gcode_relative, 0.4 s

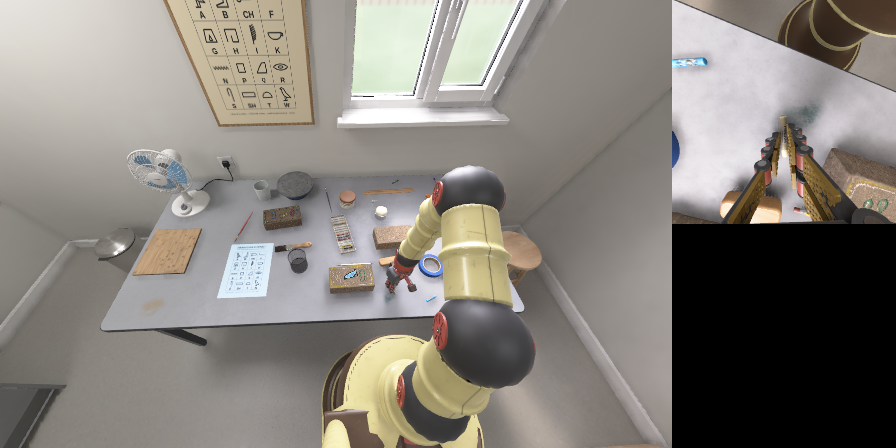R 420 -83 22, -1 0 -100, -39 92 1, 10. Base. Head -3 53. Camera 51 187 992, 60 -3 -80, -5 -100 0

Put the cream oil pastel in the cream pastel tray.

G91 G1 X17.5 Y9.7 Z30.8 A0.0 B0.1 C2.0 S7.0
